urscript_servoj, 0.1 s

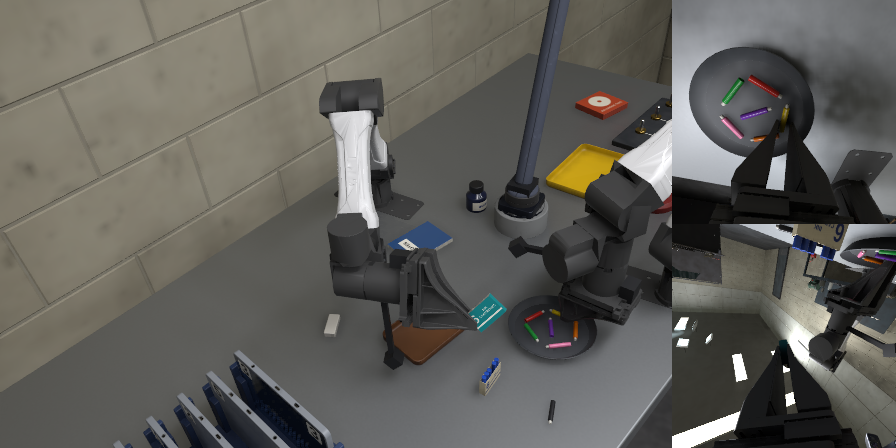R joints 31 33 111 -61 14 -16, 393 91 140, -29 96 3, -88 -26 -39, 9. L joints 33 -20 145 54 90 118, 197 167 17, 1 0 -100, -100 8 -1, 16. Camera 909 357 792, -57 -54 -62, -59 79 -14
servoj([0.5458, 0.5676, 1.9440, -1.0696, 0.2527, -0.2802]) # right
rq_move(223) # right
servoj([0.5675, -0.3523, 2.5350, 0.9469, 1.5739, 2.0573]) # left
rq_move(202) # left

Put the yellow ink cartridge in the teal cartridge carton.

rq_move(231) # right
servoj([0.5675, -0.3523, 2.5387, 0.9433, 1.5734, 2.0531]) # left
rq_move(224) # left
